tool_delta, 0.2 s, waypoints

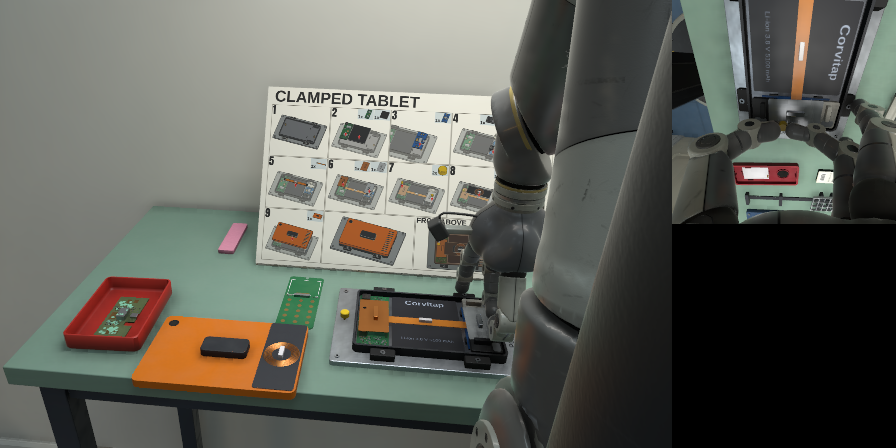R 222 440 579, 0 100 -1, 9 1 100, 5, tips 0 -16 158, 30 95 176, 0 12 160, -30 95 176. Base. Camera 476, 1 46 89, 100 -2 0

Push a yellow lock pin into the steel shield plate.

R500499508500500500495t500508496i500500500m500490494r500500500 B500500500
